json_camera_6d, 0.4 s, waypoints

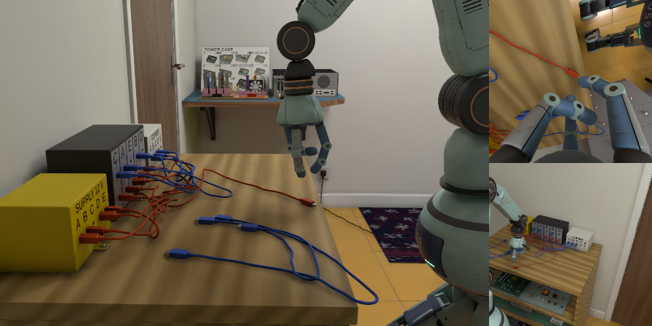R 120 10 960, 8 98 19, 66 9 -75, 33, tips 0 29 103, 20 11 147, -19 11 147. Base. Camera 1160, -1 -96 -26
{"arm": {"position": [0.120, 0.010, 0.960], "rotation": [0.750, -0.189, 0.634, 0.656, 0.092, -0.749], "gripper": 0.033, "thumb": [0.000, 0.029, 0.103], "index": [0.020, 0.011, 0.147], "middle": [-0.019, 0.011, 0.147]}, "base": [0.000, 0.000, 0.000]}

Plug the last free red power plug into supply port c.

{"arm": {"position": [0.119, 0.071, 0.979], "rotation": [0.769, -0.180, 0.613, 0.633, 0.091, -0.769], "gripper": 0.033, "thumb": [0.000, 0.029, 0.103], "index": [0.020, 0.011, 0.147], "middle": [-0.019, 0.011, 0.147]}, "base": [0.000, 0.000, 0.000]}
